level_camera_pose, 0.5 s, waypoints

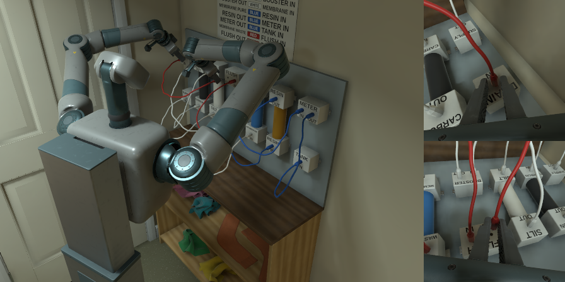R 8 598 1504, 32 71 62, -57 -38 73, 14. L -169 597 1803, 35 70 63, -56 -38 74, 24. Base. Camera 1042, -1 52 85, 100 2 0
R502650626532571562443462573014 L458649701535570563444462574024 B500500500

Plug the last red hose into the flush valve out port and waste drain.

R503651627532571562443462573000 L440638690527570566435462566024
